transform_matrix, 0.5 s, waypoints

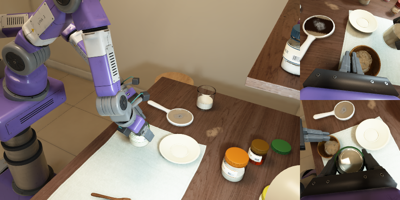R 119 -558 96, 54 -10 -84, -17 -99 0, 72. L 240 -482 41, -5 -72 -69, -100 2 5, 8. Camera -473 -918 717, 72 40 -57, 49 -87 2
right matrix: 0.827 -0.170 0.536 0.119 -0.140 -0.985 -0.097 -0.558 0.544 0.005 -0.839 0.096; gripper: 0.072
left matrix: 0.019 -0.999 -0.046 0.240 -0.695 0.020 -0.719 -0.482 0.719 0.045 -0.693 0.041; gripper: 0.008

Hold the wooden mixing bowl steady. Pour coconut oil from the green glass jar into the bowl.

right matrix: 0.825 0.158 0.542 0.128 0.133 -0.987 0.086 -0.471 0.549 0.001 -0.836 0.099; gripper: 0.062
left matrix: 0.019 -0.999 -0.045 0.240 -0.695 0.019 -0.719 -0.482 0.719 0.045 -0.693 0.041; gripper: 0.000
